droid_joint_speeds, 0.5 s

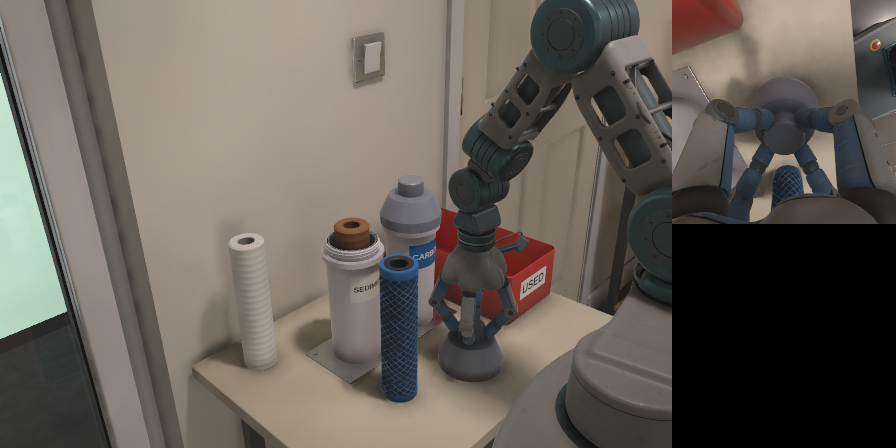R joints 93 -76 33 124 0 24 -123, 355 -261 76, 0 0 -100, -27 96 0, 40, tips 0 -29 155, 30 0 156, 0 29 156, -29 0 156. Torso joints 592. Camera 6 592 716, 53 -73 -43, -82 -57 -5

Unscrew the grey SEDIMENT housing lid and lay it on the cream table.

[0.00, 0.00, 0.00, 0.00, 0.00, 0.00, 0.00, 0.61, 0.000, -0.035, 0.007, 0.041, -0.002, 0.009, 0.000, 0.045, 0.011, -0.045, -0.002, 0.009, 0.000]
